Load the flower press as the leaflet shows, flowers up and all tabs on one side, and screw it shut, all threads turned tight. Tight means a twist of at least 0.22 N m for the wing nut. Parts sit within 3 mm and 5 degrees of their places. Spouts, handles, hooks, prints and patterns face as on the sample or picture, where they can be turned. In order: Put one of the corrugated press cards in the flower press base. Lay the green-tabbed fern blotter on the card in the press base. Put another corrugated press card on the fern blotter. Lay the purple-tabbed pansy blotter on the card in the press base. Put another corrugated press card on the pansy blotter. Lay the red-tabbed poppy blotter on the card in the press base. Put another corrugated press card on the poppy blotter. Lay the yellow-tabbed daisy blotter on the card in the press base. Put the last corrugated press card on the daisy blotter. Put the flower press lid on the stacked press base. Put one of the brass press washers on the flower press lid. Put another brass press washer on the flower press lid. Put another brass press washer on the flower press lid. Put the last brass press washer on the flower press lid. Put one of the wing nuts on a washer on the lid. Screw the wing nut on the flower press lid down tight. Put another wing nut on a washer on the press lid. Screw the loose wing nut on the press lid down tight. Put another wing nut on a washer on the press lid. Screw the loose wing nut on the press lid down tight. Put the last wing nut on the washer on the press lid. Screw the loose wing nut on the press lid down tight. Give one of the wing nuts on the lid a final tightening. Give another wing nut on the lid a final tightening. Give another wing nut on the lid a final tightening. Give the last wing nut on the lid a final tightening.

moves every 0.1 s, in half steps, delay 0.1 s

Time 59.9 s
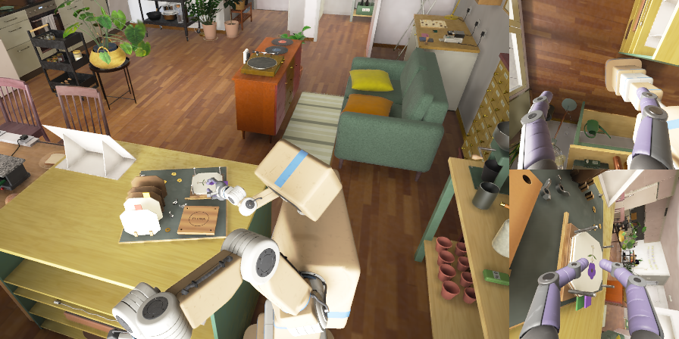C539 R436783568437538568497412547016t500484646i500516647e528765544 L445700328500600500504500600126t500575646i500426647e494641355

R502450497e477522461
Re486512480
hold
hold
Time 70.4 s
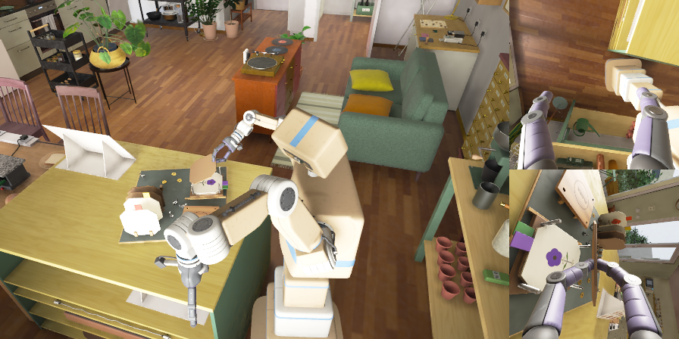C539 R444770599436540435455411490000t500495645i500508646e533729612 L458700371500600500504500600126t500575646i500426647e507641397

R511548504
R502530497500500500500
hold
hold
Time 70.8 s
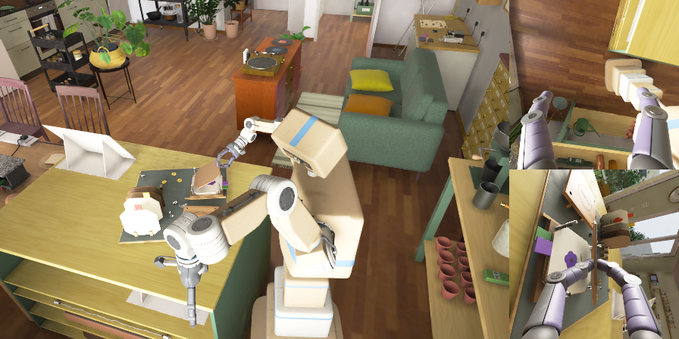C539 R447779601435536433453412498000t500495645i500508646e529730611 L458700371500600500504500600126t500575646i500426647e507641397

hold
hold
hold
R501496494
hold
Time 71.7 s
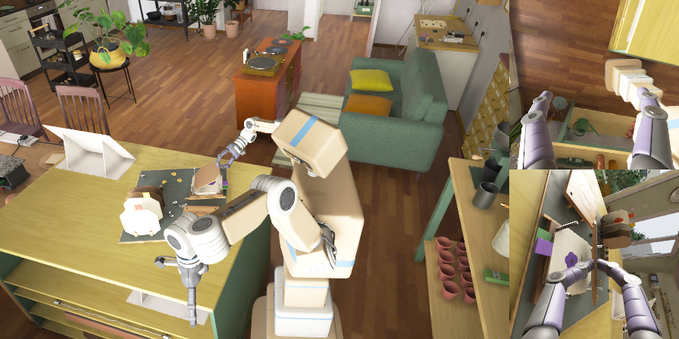C539 R447779601435537433453412498000t500495645i500508646e530730610 L458700371500600500504500600126t500575646i500426647e507641397

R494504494t500520489i500469481
R488516493499500502500t500515492i500475486
R492528493t500512495i500480490
R503538495t500510496i500483492
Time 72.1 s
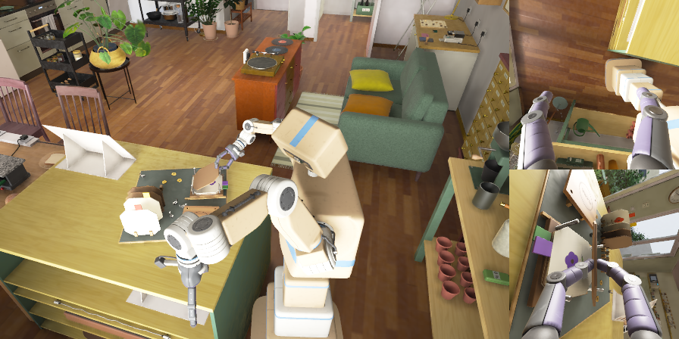C539 R445781600435536433453412498000t500494645i500508646e527731610 L458700371500600500504500600126t500575646i500426647e507641397

R512544495500500500500t500508496i500485493
R514546496t500508496i500487494
R511540497t500507497i500489495
R508532498t500507497i500490496
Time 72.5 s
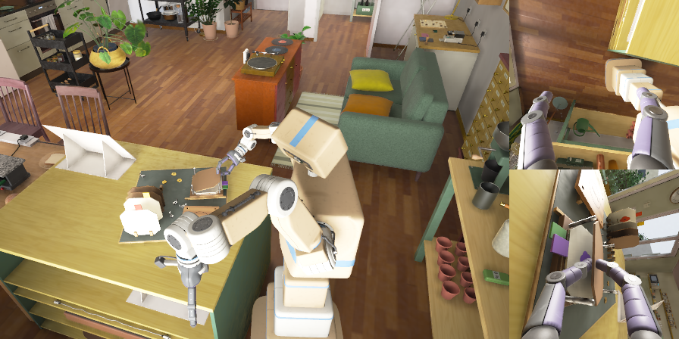C539 R446791600435535432453412498000t500493646i500508646e524733608 L458700371500600500504500600126t500575646i500426647e507641397

R505516499t500507497i500491496
Rt500507497i500492497
R502498497
hold
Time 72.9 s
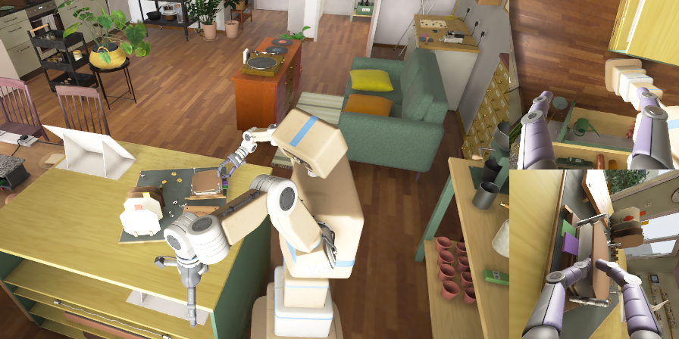C539 R447794600435535432453412498000t500492647i500508646e523735607 L458700371500600500504500600126t500575646i500426647e507641397

R502496497i500492497
Rt500506497
hold
Rt500503499i500496499
Rt500501500i500500501
Rt500498500i500502500
Rt500496500i500504500
Rt500493499i500507499
Rt500494499i500507500
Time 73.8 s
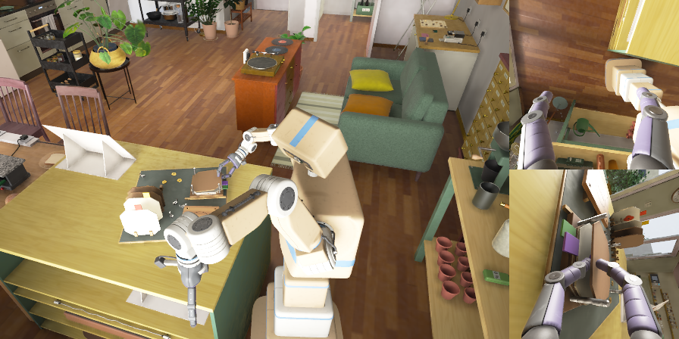C539 R447795600435536433453412498005t500489647i500510646e523735607 L458700371500600500504500600126t500575646i500426647e507641397

Rt500497499i500503500
hold
R506496497
R514496499
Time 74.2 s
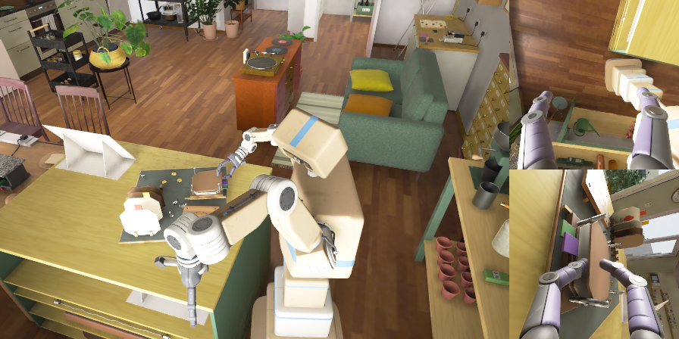C539 R447794600435536433453412498014t500485646i500516646e523735607 L458700371500600500504500600126t500575646i500426647e507641397

R522494499
R529492498t500499501
R532474498
R532442498
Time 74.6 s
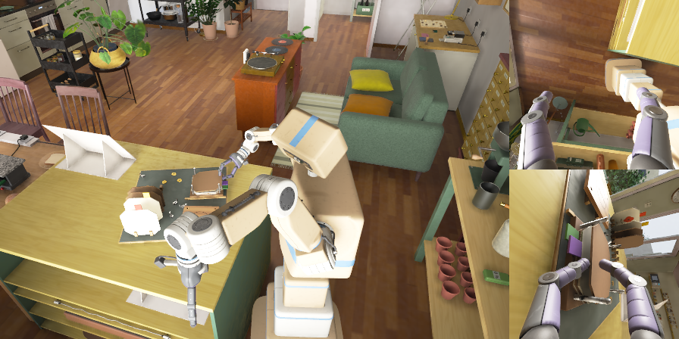C539 R450794600435536433453412498015t500484646i500515646e526735607 L458700371500600500504500600126t500575646i500426647e507641397

R520428486497500498500
R504436474493506496500e556520500
R491448467491510495500e556532491
R487452467491514492500e549532487
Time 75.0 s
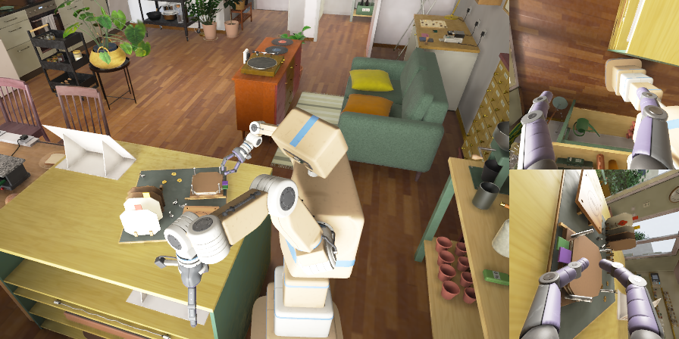C539 R454784598435536433451413501015t500484647i500515646e536736609 L458700371500600500504500600126t500575646i500426647e507641397

R473462452485522489500e540548475
R454476424478532482500e529576454
R441486407473540479500e511590437
R436488400469544477500
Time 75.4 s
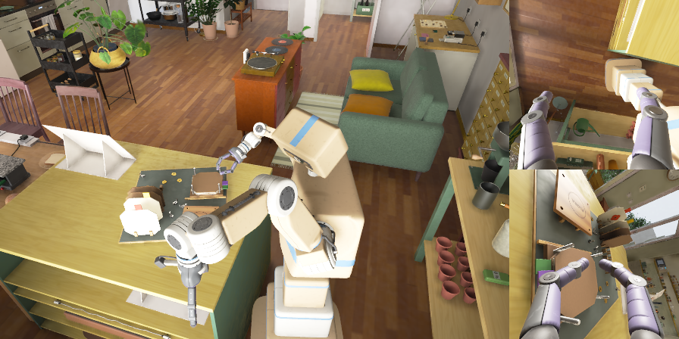C539 R448777588429536440445418517015t500484647i500515646e545747604 L458700371500600500504500600126t500575646i500426647e506641397

R434486399469544477500
R435490397469542477500
R435488397469542477500
R433488396470542476500
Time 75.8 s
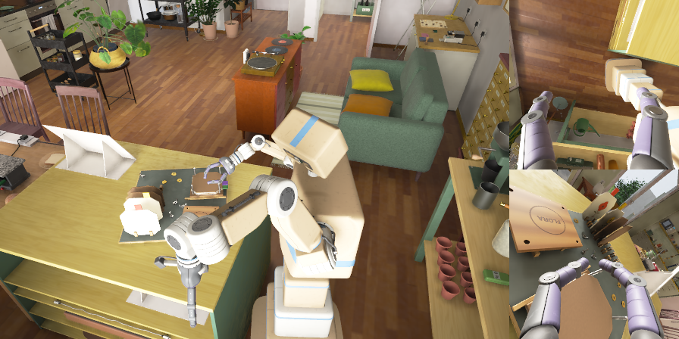C539 R434776569419538456442435550015t500484647i500515646e542762590 L458700371500600500504500600126t500575646i500426647e506641398

R434488399470542476500
R433490396470542476500
R435490397470542476500
R434490399472542477500
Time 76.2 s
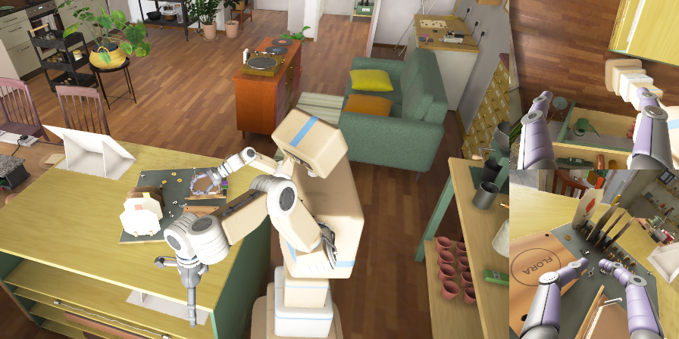C539 R420774549415545472452459578015t500484647i500515646e528770574 L458700370500600500504500600126t500575646i500426647e506641398

R436490400472542477500e426500389
R437490398471542474500e421482417
R434496399471540474500
R431504411476538477500
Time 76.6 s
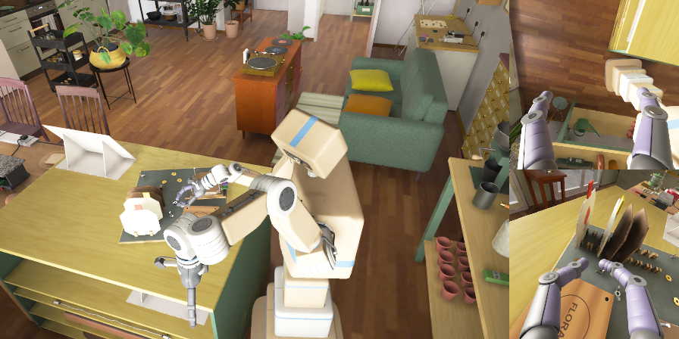C539 R406773528418556486473484595015t500484647i500515646e511770553 L458700370500600500504500600126t500575646i500426647e507641398

R435512437484530484500
R446518466491518492500
R466518487497508498500
hold
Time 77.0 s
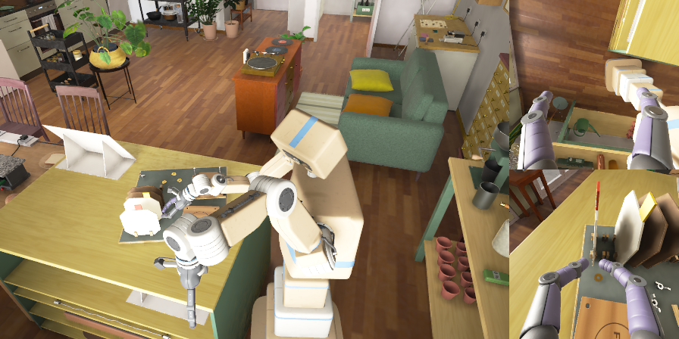C539 R393776514424564495493500600015t500484647i500515646e496760545 L458701370500600500504500600126t500575646i500426647e507641398

hold
hold
hold
R501498503
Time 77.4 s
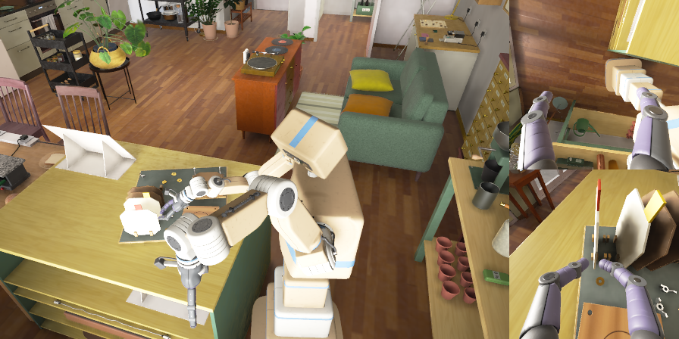C539 R391777514424564495494500600015t500484647i500515646e495759545 L458700370500600500504500600126t500575646i500426647e507641398

R498502503
R485512505
R472522504498500499500
R468526502
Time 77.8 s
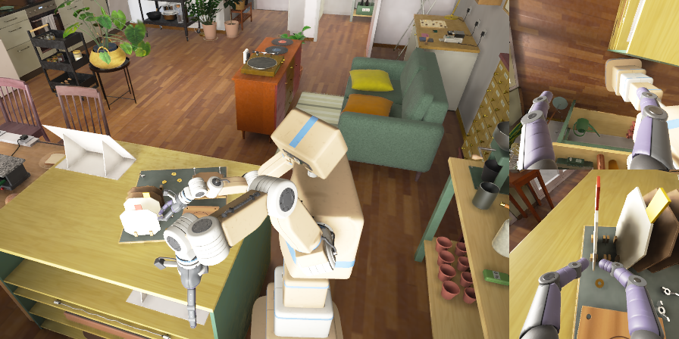C539 R389779514424565496494500600015t500484647i500515646e494759544 L458700370500600500504500600126t500575646i500426647e507641398

R474522501
R487512502
hold
hold
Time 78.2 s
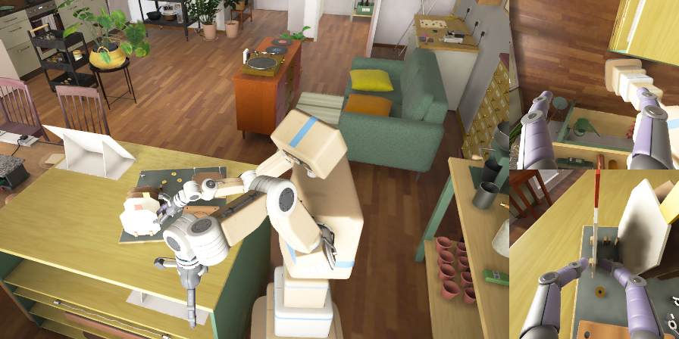C539 R384783514424565495494501600015t500484647i500515646e491756542 L458700370500600500504500600126t500575646i500426647e507641398

hold
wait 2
R501496505
R502498508
hold
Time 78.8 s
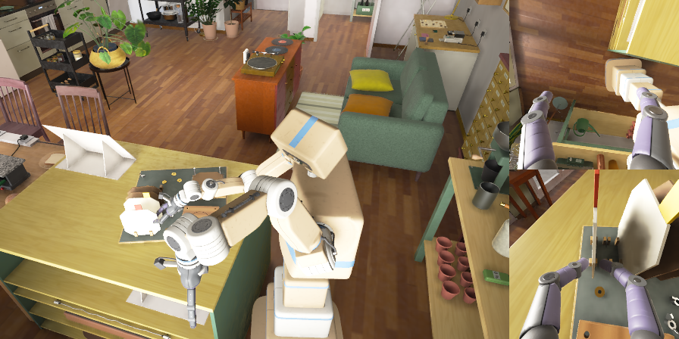C539 R384783514424565495494500600015t500484647i500515646e491756542 L458700370500600500504500600126t500575646i500426647e507641398

hold
hold
Rt500506499i500496500
hold
Rt500506500
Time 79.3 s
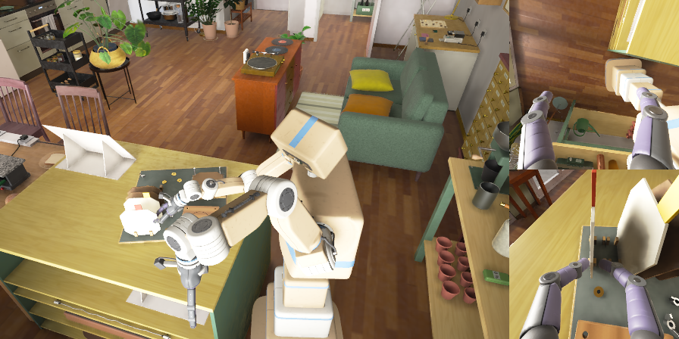C539 R384784515424565495494500600011t500487646i500514646e491756542 L458700370500600500504500600126t500575646i500426647e507641398

Rt500505500i500496500
Rt500499500i500496500
Ri500496500
Ri500496500
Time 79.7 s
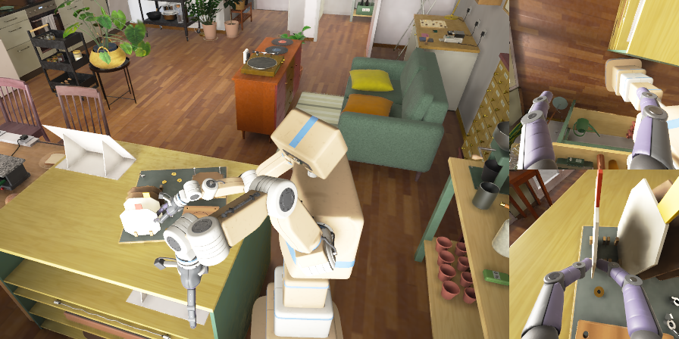C539 R384783515424565495494500600004t500489646i500509646e491756542 L458700370500600500504500600126t500575646i500426647e507641398

Ri500496501
Rt500505498i500494497
Rt500517492i500479488
Rt500526486i500468477
Rt500527484i500465474
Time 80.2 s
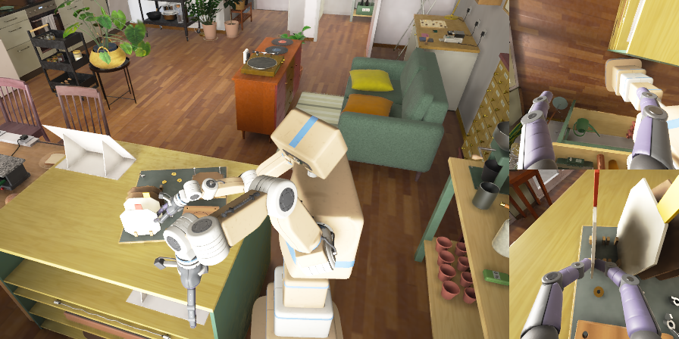C539 R384784515424565495494500600000t500490645i500505646e491756542 L458700370500600500504500600126t500575646i500426647e507641398

Ri500465474
hold
Rt500525485
hold
R503482502
R503458502
R510434503
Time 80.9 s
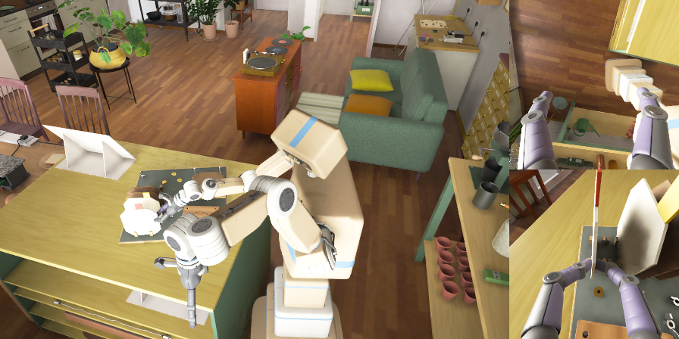C539 R384783515424565495494500600000t500491645i500505645e491756542 L458700370500600500504500600126t500575646i500426647e507641398

R524418502
R546420504
R573426506
R593438508
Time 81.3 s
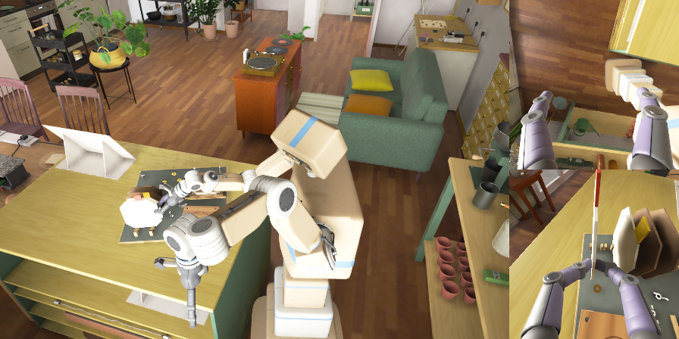C539 R387770515424565495494501600000t500491645i500505645e491756542 L458700370500600500504500600126t500575646i500426647e507641398

R600442508
R597446508
R597444508e522518494
R584454507
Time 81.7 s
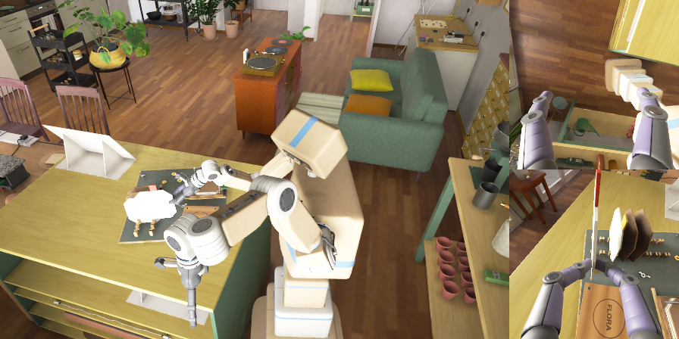C539 R407756516424564495494501600000t500491645i500505645e498762544 L458700370500600500504500600126t500575646i500426647e507641398

R567462504
R542476504
R521488503
hold
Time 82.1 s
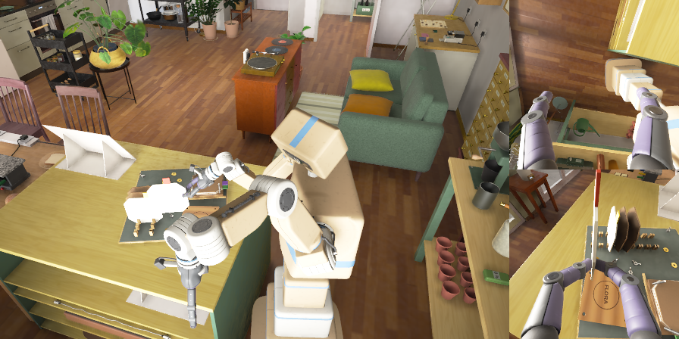C539 R421748517424564495494501600000t500491645i500505645e500764543 L458700370500600500504500600126t500575646i500426647e507641398

hold
hold
B499496500
B496486500
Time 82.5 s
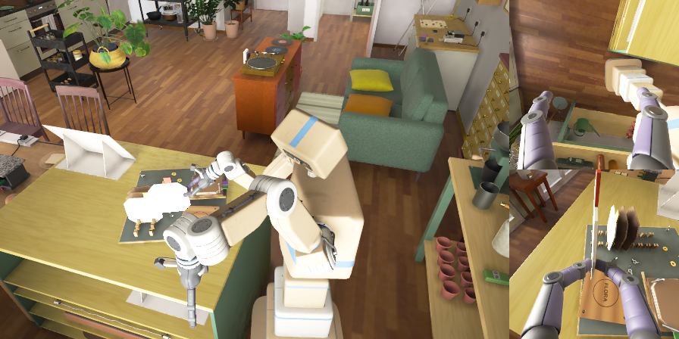C539 R421748517424565495494500600000t500491645i500505645e500764542 L458701370500600500504500600126t500575646i500426647e507641398

B492472500
B489459500
B487452500
R502498504 B486450500
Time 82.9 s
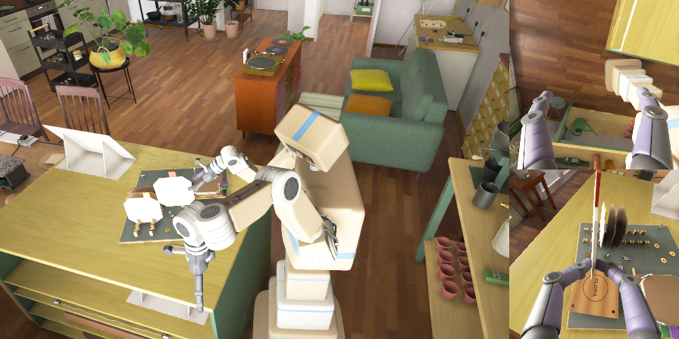C539 R425748530424565495494500600000t500491645i500505645e504764552 L462700383500600500504500600126t500575646i500426647e510640409

B487456500
B490466500
B495481500
hold
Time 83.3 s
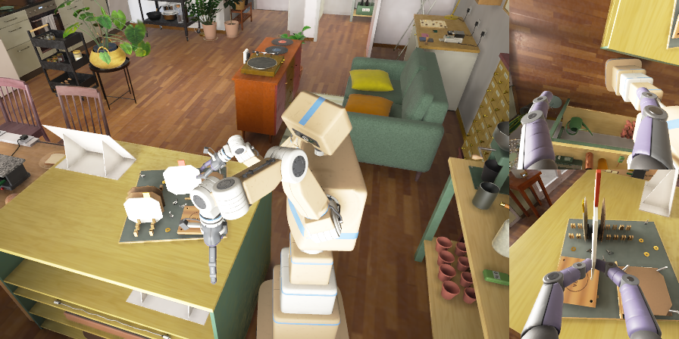C539 R431748547424565495494501600000t500491645i500505645e509764570 L468700400500600500504500600126t500575646i500426647e516641425

hold
hold
hold
hold
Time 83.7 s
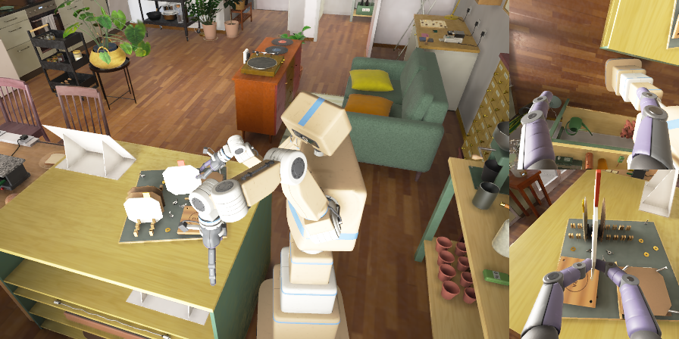C539 R430748546424565495494500600000t500491645i500505645e510764572 L467701399500600501504499600126t500575646i500426647e516641427

hold
hold
hold
R496470502505498503500
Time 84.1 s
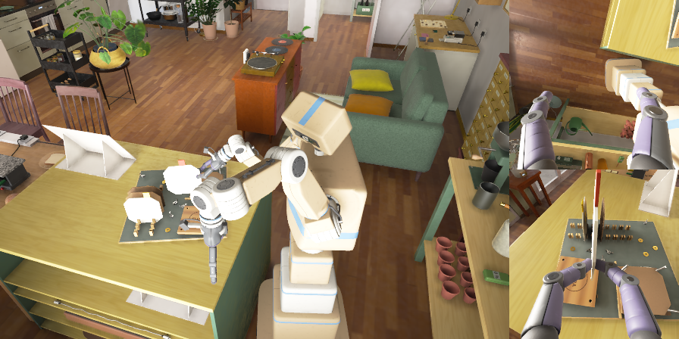C539 R431748547424565495494501600000t500491645i500505645e510764572 L468700400500600500504500600126t500575646i500426647e516641427

R488444509512492507500
R471440518529484514500
R456454528542476523500
R447470531551472528500
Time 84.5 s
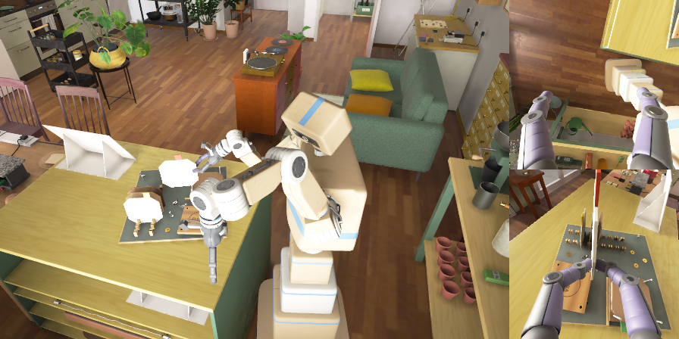C539 R426739549420560498487486598000t500491645i500505645e505760571 L468700399500600500504500600126t500575646i500426647e516641427

R449484532549472527500
R451492532552470526500
R454496531552468526500
R461502531550466522500
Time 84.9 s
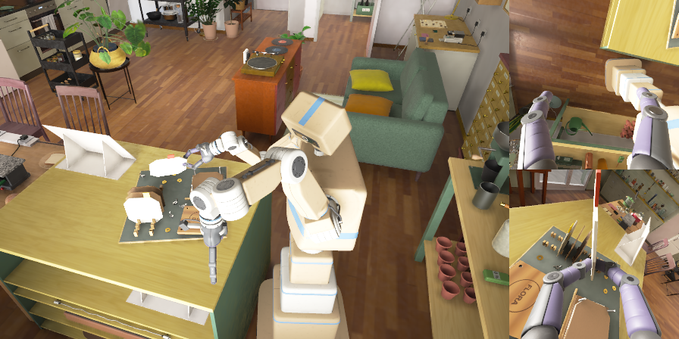C539 R415736555411545500474448582000t500491645i500505645e504759581 L468700399500600500504500600126t500575646i500426647e516641427

R465506533549466519500
R469512533552464519500e513494556
R474516533550462518500e512486570
R480518535549462515500
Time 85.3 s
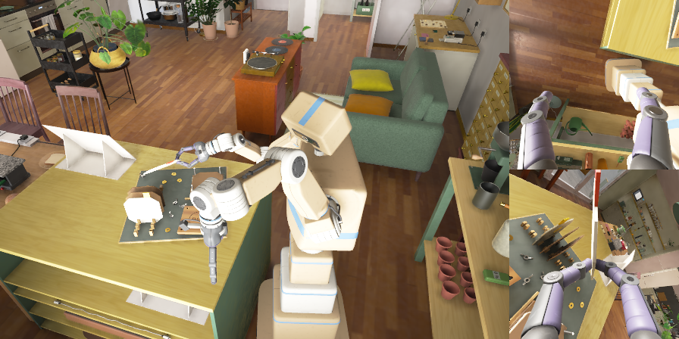C539 R407738561406534491466420550000t500491645i500505645e507759591 L468700399500600500504500600126t500575646i500426647e516641427

R484522535549462515500
R492524537548462512500
R498528543550460510500
R508528549548458509500
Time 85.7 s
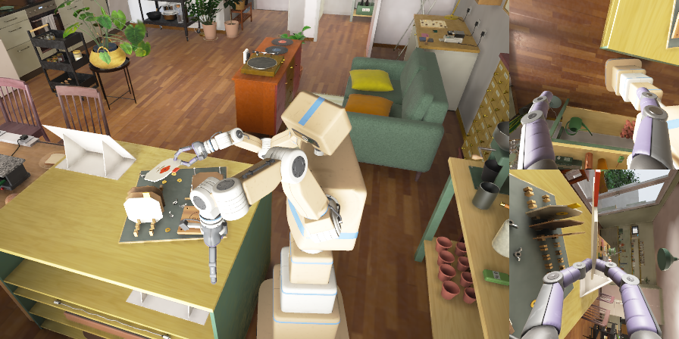C539 R403743568408531477467406509000t500491645i500505645e510755604 L468700400500600500504500600126t500575646i500426647e516641427

R518534557544456507500
R532536568543454506500
R545536577542452504500
R558530583537454503500
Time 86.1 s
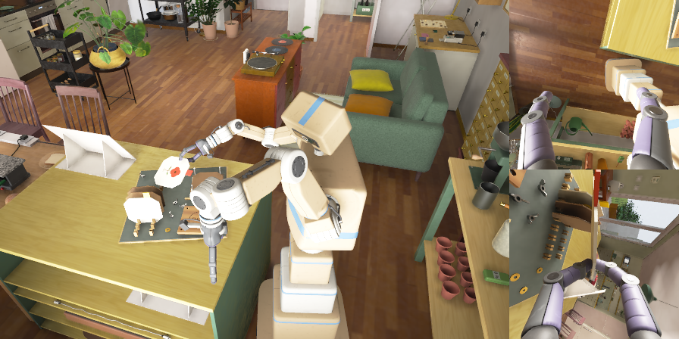C539 R408751580416536460475408469000t500491645i500505645e515748618 L468700400500600500504500600126t500575646i500426647e516641427

R570520590532454505500
R578508588523458504500
R580500584517462503500
R576508577512468503500
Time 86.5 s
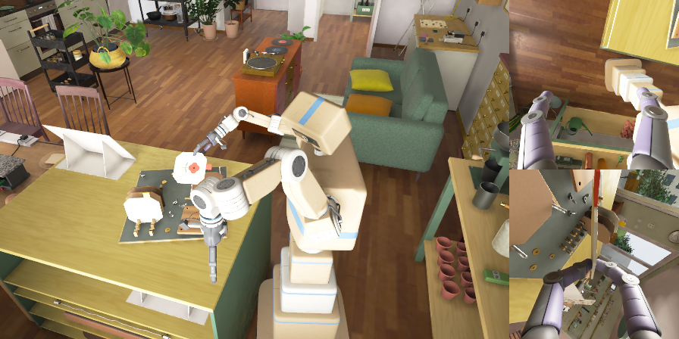C539 R422755598429543444492417445000t500491645i500505645e524737631 L468700400500600500504500600126t500575646i500426647e516641427

R569522568510472503500
R547546539506482501500
R524566514503490499500
R508570498
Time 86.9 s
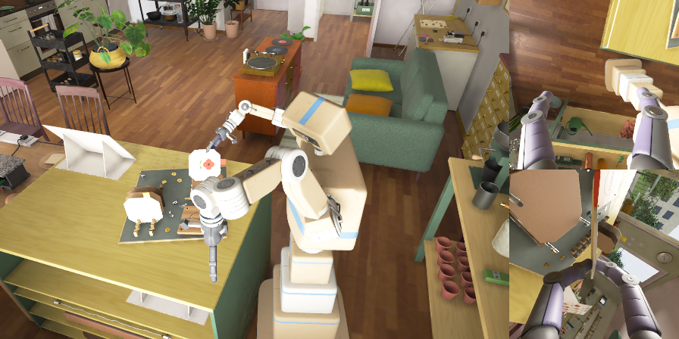C539 R434762609438546436503420440000t500491645i500505645e529730637 L468700400500600500504500600126t500575646i500426647e516641427

R503556495
R503532495
hold
hold
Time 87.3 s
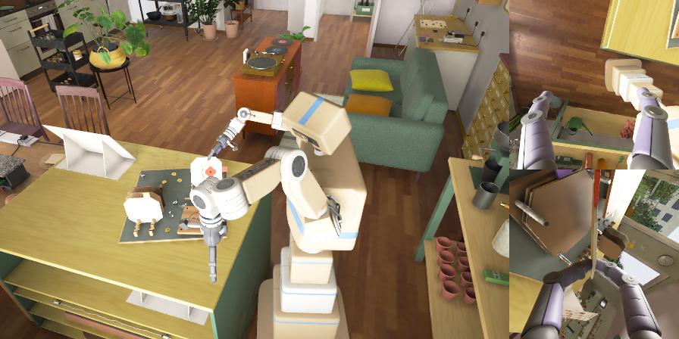C539 R434773609439546435503420440000t500491645i500505645e529733635 L468700400500600500504500600126t500575646i500426647e516641427

hold
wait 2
R501496494
R502494492
hold
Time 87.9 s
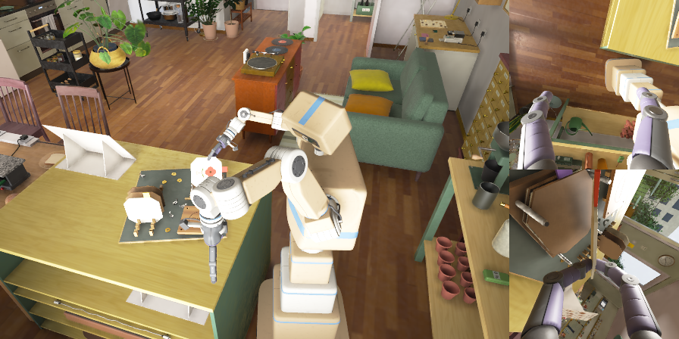C539 R434773609439546436503420440000t500491645i500505645e529733635 L468700400500600500504500600126t500575646i500426647e516641427

hold
hold
R502508489t500523487i500468479
R501520482501500503500t500518491i500475485
R502532489t500514494i500481490
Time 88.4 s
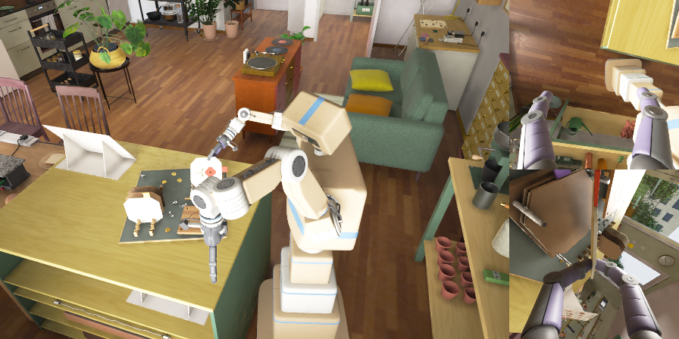C539 R434773608439546436503420440000t500491645i500505645e529734635 L468700400500600500504500600126t500575646i500426647e516641427

R502538504t500511495i500484492
R501544514500502500500t500510496i500487494
R502546517t500509496i500489495
R501546514t500508497i500491496
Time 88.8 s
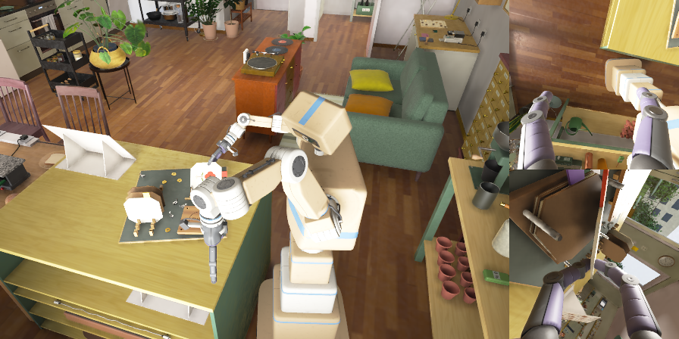C539 R434781608438546436503420440000t500490646i500505646e528737633 L468700400500600500504500600126t500575646i500426647e516641427

R503544511t500508497i500492497
R501538505t500507497i500493497
R502530504
R502516501i500494497
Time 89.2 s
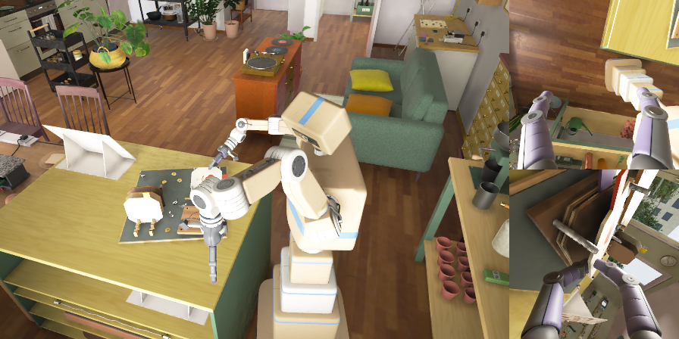C539 R434791611438545436503420440001t500489647i500506646e523737630 L468700400500600500504500600126t500575646i500426647e516641427

R503504499
Ri500494498
hold
Rt500506498i500495499
Rt500502499i500498499
Rt500499500i500501500
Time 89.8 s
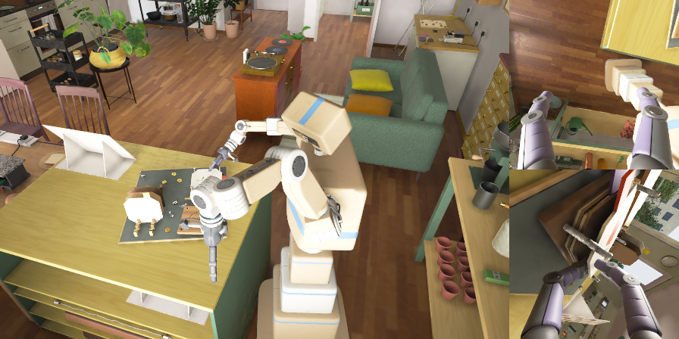C539 R434793612438545436503420440003t500488647i500507646e521737629 L468700400500600500504500600126t500575646i500426647e516641427

Rt500497500i500503500
Rt500495500i500505500
hold
hold
Rt500498500
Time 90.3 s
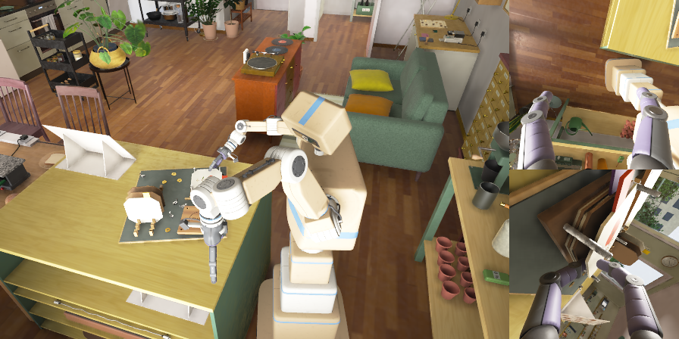C539 R433793612438546436503420440011t500484647i500512646e521737629 L468700400500600500504500600126t500575646i500426647e516641427

Rt500498500
R502498504
R503498511t500498500
R503496518t500497501
R502488524
